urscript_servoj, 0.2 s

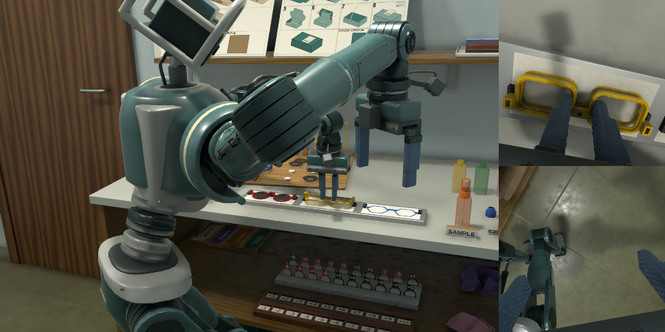R joints 36 117 -9 125 -54 100 -152, 252 -386 1087, 0 0 -100, -2 -100 0, 110. L joints 84 27 -93 96 -96 85 -70, 459 78 840, 1 0 -100, -65 76 0, 22. Torso joints 331. Base. Camera -291 -1014 1365, 40 86 -31, 90 -44 -5
servoj([0.6301, 2.0458, -0.1526, 2.1776, -0.9490, 1.7491, -2.6445]) # right
rq_move(0) # right
servoj([1.4700, 0.4652, -1.6246, 1.6700, -1.6766, 1.4832, -1.2182]) # left
rq_move(204) # left
set_torso([0.331])
set_base([0.000, 0.000, 0.0000])

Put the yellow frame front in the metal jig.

servoj([1.4612, 0.4650, -1.6303, 1.6674, -1.6867, 1.4745, -1.2193]) # left
rq_move(213) # left
set_base([0.000, 0.000, -0.0002])
